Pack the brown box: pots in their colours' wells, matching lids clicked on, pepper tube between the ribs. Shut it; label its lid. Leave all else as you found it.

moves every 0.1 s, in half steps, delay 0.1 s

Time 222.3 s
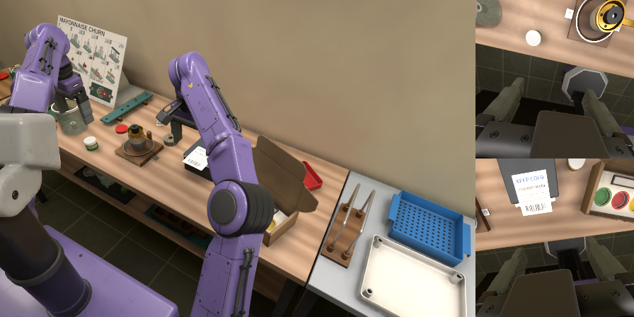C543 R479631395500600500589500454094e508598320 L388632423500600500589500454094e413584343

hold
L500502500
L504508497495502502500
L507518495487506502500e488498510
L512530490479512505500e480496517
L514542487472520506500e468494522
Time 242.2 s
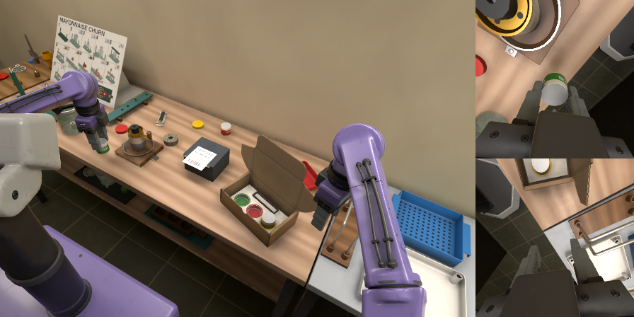C543 R559634340500600500574500567049e554606261 L400662424500600501487501401040e336623372

L608480428500522500500
L614482438498522499500
L618486447498520499500
L622488453498520499500e582450525
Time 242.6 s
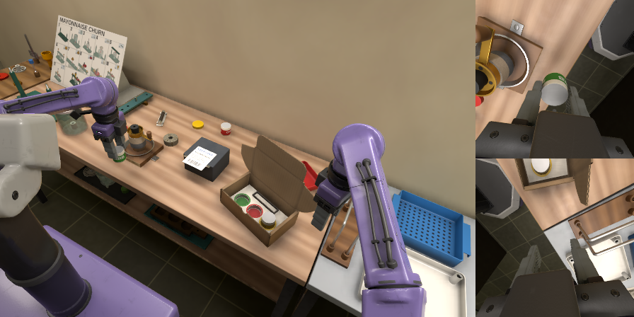C543 R559633340500600500574500567049e554606261 L420659413499600500475500403040e346612374

L625490459500522500500
L626490462499522497500
L628490463499522497500
L628490463499520497500e604472516
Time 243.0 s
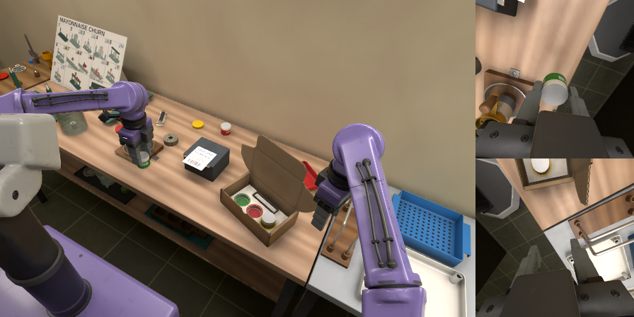C543 R559634340500600500574500567049e554606261 L439657407499600500464500407040e358606377

L628490463501520498500e610478515
L627492465501520498500e612486511
L627492465499522497500e614490503
L628492463499522497500e616496498
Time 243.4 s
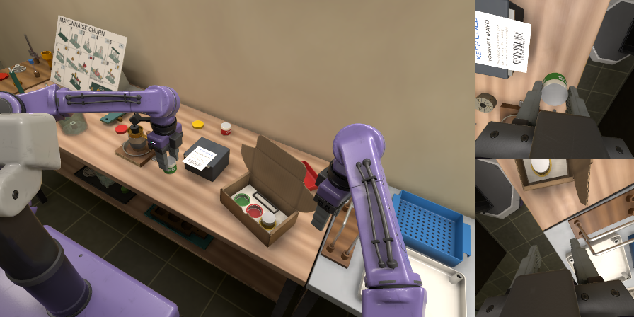C543 R559634340500600500574500567049e554606261 L461655401499600500453500412040e377601380

L628490463499522497500e619502492
L628490463501520498500e621508484
R500500500 L627490465501520498500e622516478
L627492465501520498500
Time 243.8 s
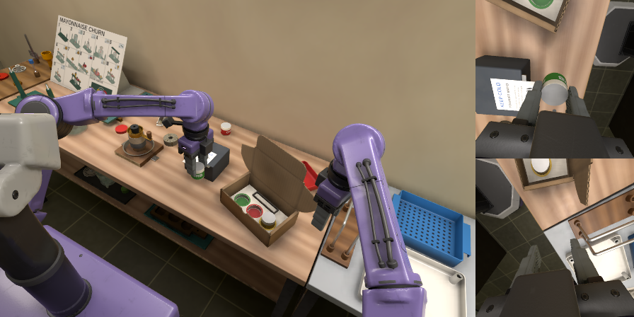C543 R559634340500600500574500567049e554606261 L483654395499600500442500419040e398601379

L627492465499522497500
L627492465499522497500
L621494466501520498500
L596512471501518498500
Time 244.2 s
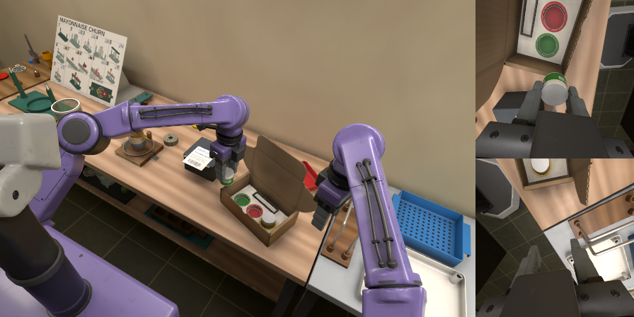C543 R559634341500600500574500567049e554606261 L505652389499600500432499427040e421606373

L563528479501516498500
L530528491
hold
hold
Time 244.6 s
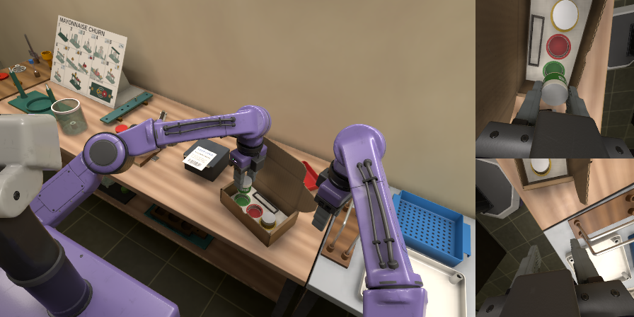C543 R559634341500600500574500567049e554606261 L516656386499600500426500433040e436614365

L500500500
hold
L502504501
L499522502
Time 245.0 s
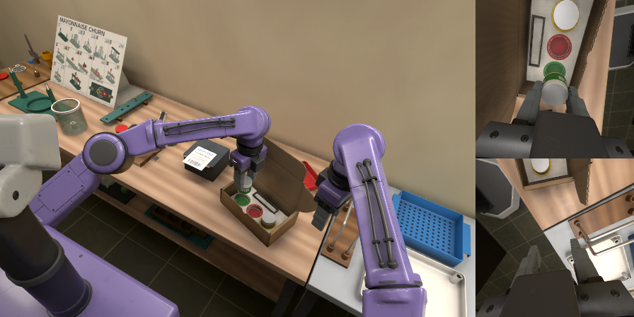C543 R559634340500600500574500567049e554606261 L516656386500600500426500433040e435614366

L499542502
L497560501e489514526
L499562502
L500554500
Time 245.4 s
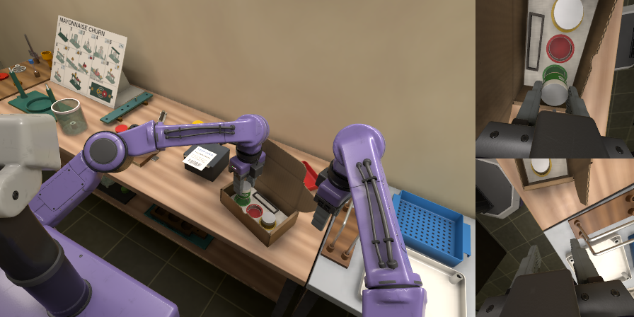C543 R559634340500600500574500567049e554606261 L516665386500600500426500433040e434616369

L500540500
L498532499
L498528499
L498520499
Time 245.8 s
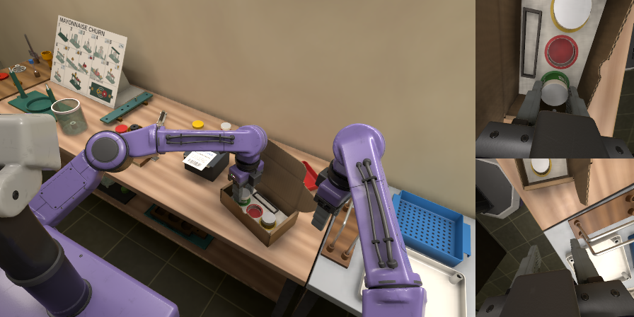C543 R559634340500600500574500567049e554606261 L516672386500600500426500433040e433618371

L500510500
hold
hold
hold
L500502500500500500510
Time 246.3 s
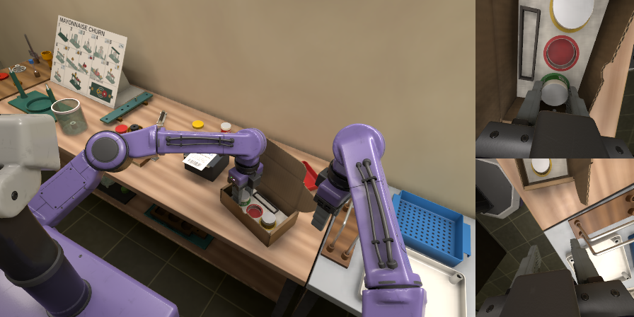C543 R559633340500600500574500567049e554606261 L516673386500600500426500433040e433618371

hold
hold
hold
L500496500
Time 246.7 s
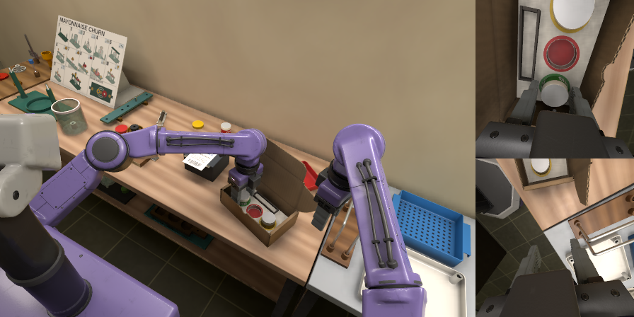C543 R559634341500600500574500567049e554606261 L516674386500600500426500433050e433618371

L497472501
L495446502
L472422506
L446418512
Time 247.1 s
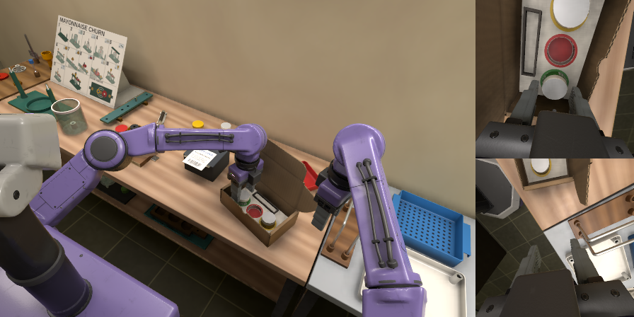C543 R559634341500600500574500567049e554606261 L515666386500600500426500433050e432615370

L415436521e417448533
L395458528e395454545
L382474531e384460545
L380480530e383468538
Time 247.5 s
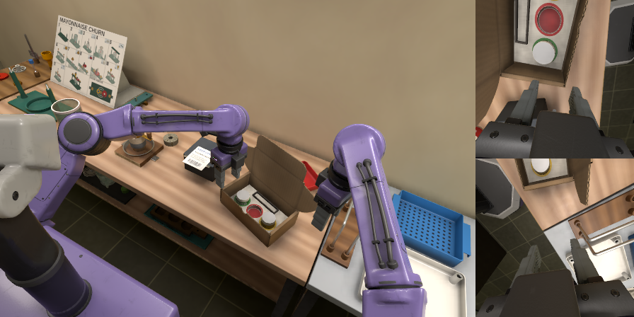C543 R559634341500600500574500567049e554606261 L498657390501600501426501433050e415606376

L379482529e384476532
L381484528e386484524
L380484530e388490516
L383484529e393496510
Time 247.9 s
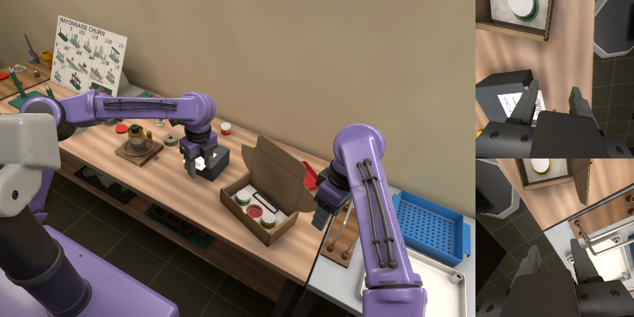C543 R559634340500600500574500567049e554606261 L480654395501600501426501433050e399603380

L401486525e410500505
L423488518e433502503
L454496510
hold
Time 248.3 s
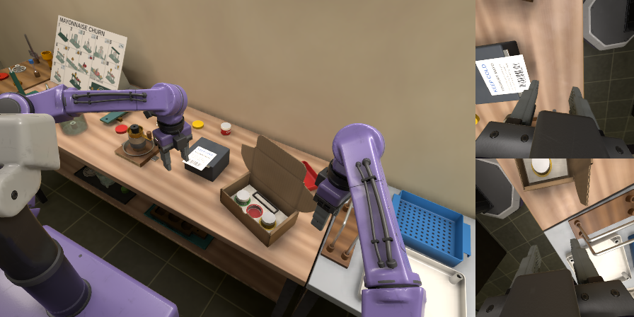C543 R559633340500600500574500567049e554606261 L462651399501600500426501433050e380603381

hold
L500500500
hold
B501500500
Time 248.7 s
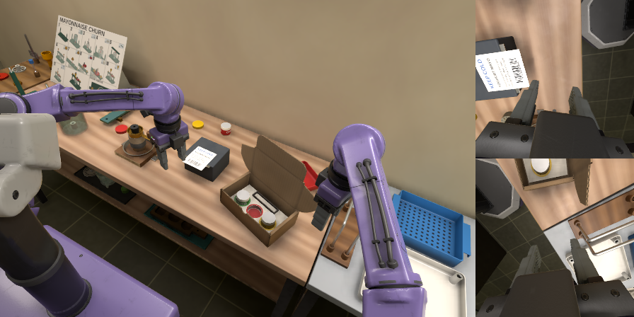C543 R559634340500600500574500567049e554606261 L462651399500600500426500433050e380603381

B509500496
B523500490
B539499482
B551499476
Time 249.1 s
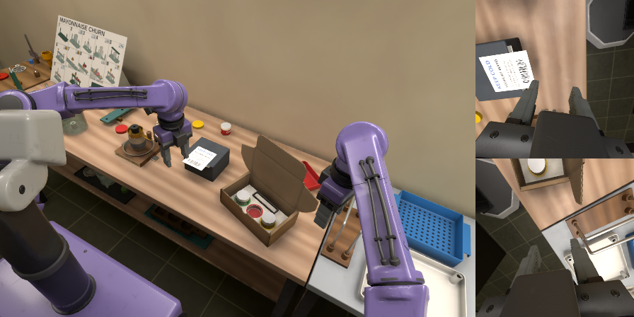C543 R564633344501600501575499566049e557606266 L468651404501600501424501435050e386603390

B558499473
L504502502 B559499474
R499498497 B553499476
B541499481
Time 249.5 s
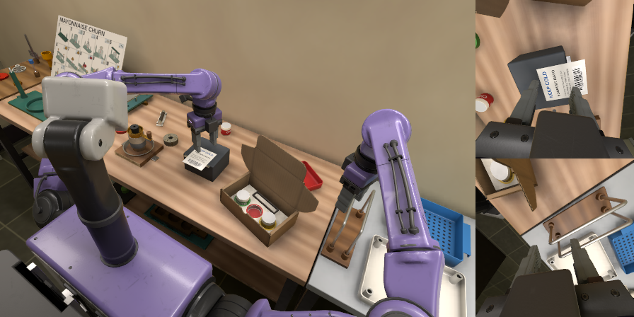C543 R580634355500600500580500560049e567606277 L489652423500600500420500441050e406603413

R497498496 B525500488
hold
L492494494
hold
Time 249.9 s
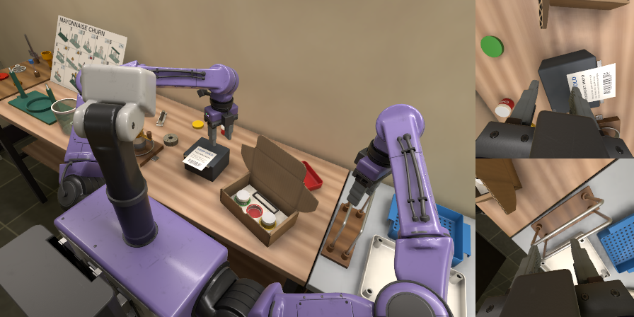C543 R585634358500600500581500558049e570606280 L496652427500600500418500442050e412603420

hold
hold
hold
hold
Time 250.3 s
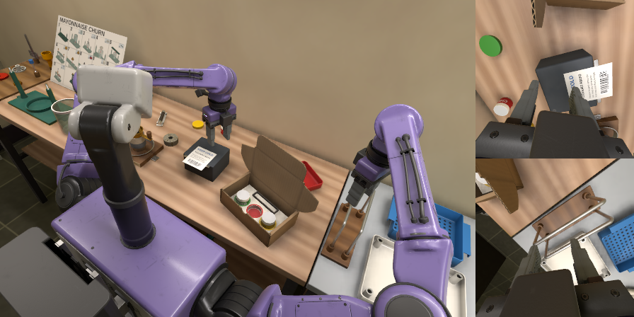C543 R585634358500600500581500558049e569606279 L495652427500600500418500442050e411603419

hold
L500500500
hold
hold
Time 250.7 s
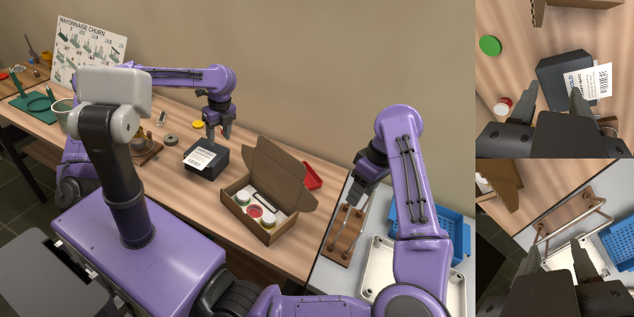C543 R584634357500600500581500558049e569606280 L495651427500600500418500442050e411603419

hold
L503508529500498500505
L508518563500496500500
L512532599500492500500
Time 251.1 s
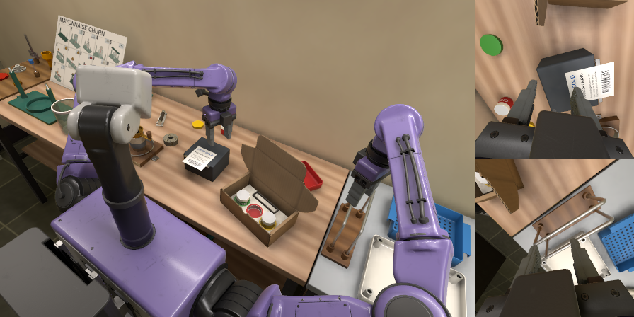C543 R584633357500600500581500558049e569606280 L495653431500600500419500441055e412604420

L513538617500492500500
L515540627500490500500e538544527
L516540630500490500500e548548525
L516540630500490500500e555550520
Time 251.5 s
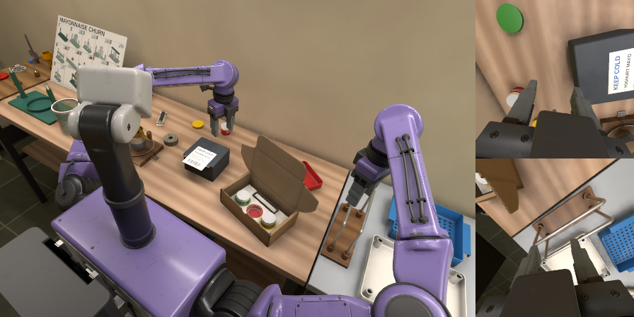C543 R584634357500600500581500558049e569606280 L497658449500600500422499438055e417608423

L516540626501490498500e562550515
L513534608503492499500e561548509
L509526586503494499500
L504514552
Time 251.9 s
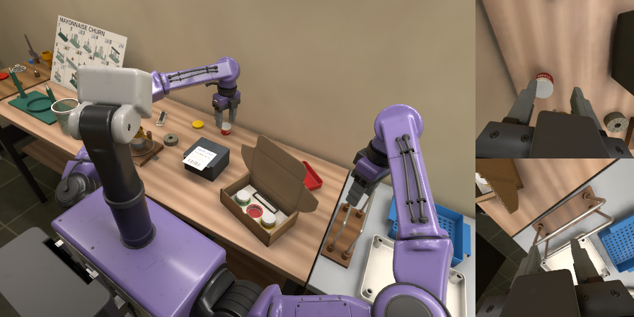C543 R584634358500600500581500558049e569606280 L500666472500600499426499433055e430619427

L503506524
hold
hold
hold
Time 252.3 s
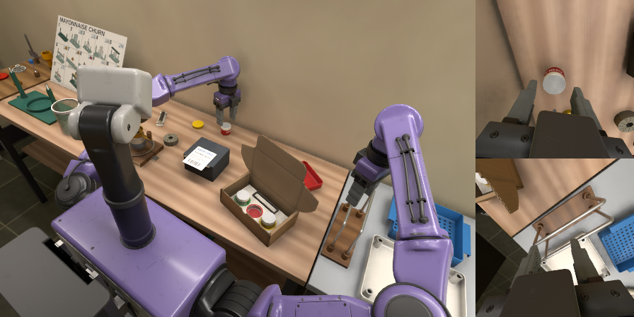C543 R584634357500600500581500558049e569606280 L500666475500600500426500433055e432621427

L500516500
L500534500
L500546500
L499542502
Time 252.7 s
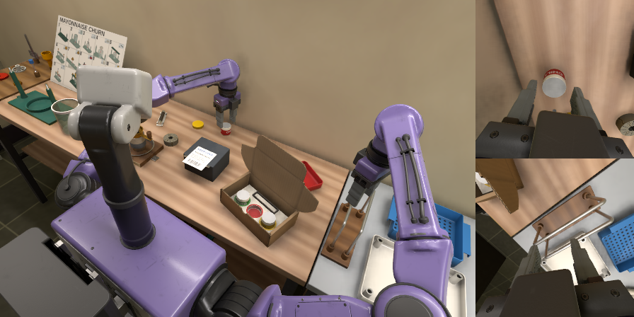C543 R584634357500600500581500558049e569606280 L500670475500600500426500433055e431621427

L500528500
hold
hold
L498500499
